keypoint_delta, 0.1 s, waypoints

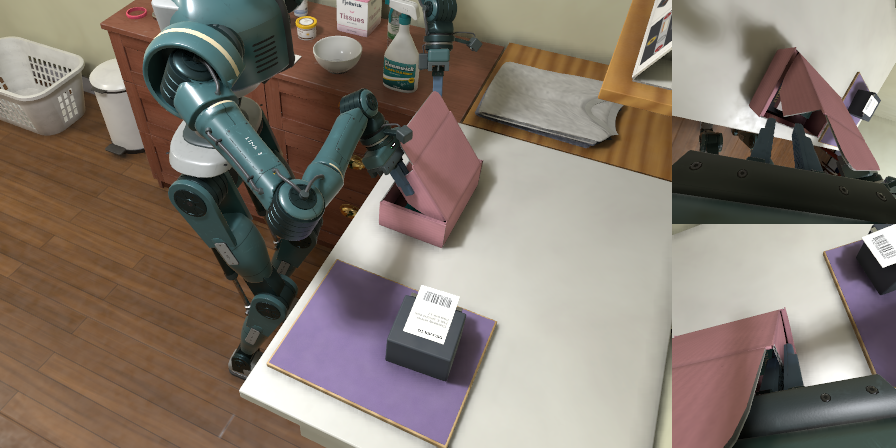R 144 895 946, 52 81 -28, -49 1 -87, 3. L 225 847 1182, 0 84 -54, -14 -53 -83, 24. Base. Camera 1027, -1 73 69, 100 1 0

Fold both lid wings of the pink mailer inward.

R502502499500501503496501495 L540512520449444464425460451 B500500500
